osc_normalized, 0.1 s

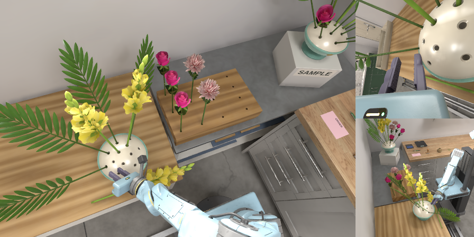R 445 418 976, 76 54 -37, 22 -75 -63, 27. Base. Camera 269 315 1793, 34 -20 -92, -36 -93 7

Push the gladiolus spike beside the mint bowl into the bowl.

[-0.044, 0.025, -0.024, 0.063, 0.049, -0.088, 0.24, 0.000, 0.000, 0.000]
